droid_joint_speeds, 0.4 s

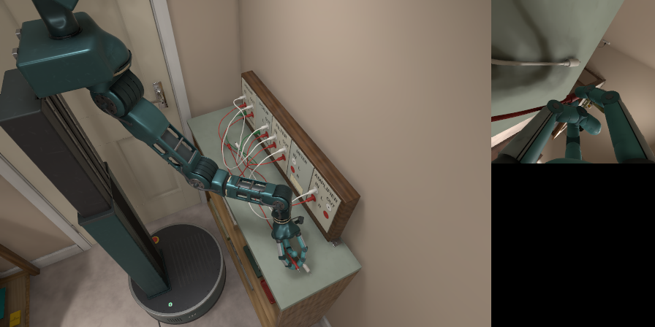R joints 41 30 62 -10 -84 53, 427 -448 899, -4 -80 -59, -4 -59 80, 21, tips 0 30 106, 11 6 151, -12 7 152. Torso joints 760. Base. Camera 151 -727 1864, 23 59 -77, 92 -39 -2

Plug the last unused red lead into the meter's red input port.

[0.19, -0.19, 0.88, -0.16, -0.15, -0.65, 0.96, 0.000, 0.000, 0.000, 0.000, 0.000, 0.000, 0.000, 0.000, 0.000, 0.000, 0.000, 0.000, 0.000]
